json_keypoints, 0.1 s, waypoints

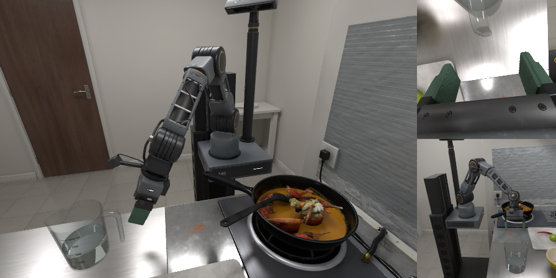R 450 -356 132, 0 -47 -88, -100 2 -1, 90. Camera 913 -265 503, -90 20 -39, 22 97 -2
{"arm": {"points": [450.2, -299.4, 237.8, 505.0, -357.2, 132.7, 395.5, -355.1, 131.5]}}

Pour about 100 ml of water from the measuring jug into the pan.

{"arm": {"points": [445.4, -315.4, 230.5, 483.1, -372.1, 124.9, 409.3, -370.8, 123.7]}}
